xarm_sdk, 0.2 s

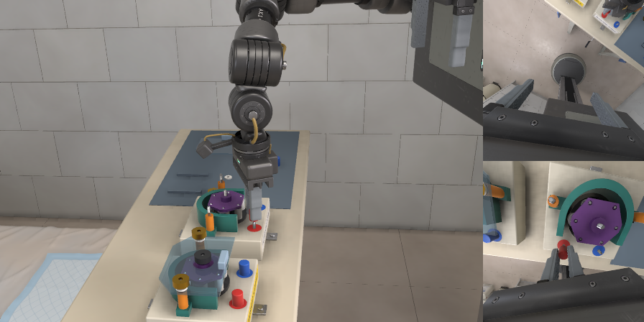R 518 0 82, 0 0 -100, 8 -100 0, 16. L 255 142 403, 0 0 -100, 0 -100 0, 110. Base. Camera 684 932 623, -14 -90 -42, -98 18 -4
right.set_servo_cartesian([518.3, 0.0, 82.3, 179.7, -0.1, 4.7])
right.set_gripper_position(127)
left.set_servo_cartesian([255.5, 142.2, 402.9, 180.0, 0.0, 0.0])
left.set_gripper_position(850)
base.move(0.0, 0.0, 0.0)

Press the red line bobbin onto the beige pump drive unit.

right.set_servo_cartesian([518.5, 0.1, 79.2, 179.7, -0.1, 4.7])
right.set_gripper_position(3)
left.set_servo_cartesian([255.6, 142.1, 403.0, 180.0, 0.0, 0.0])
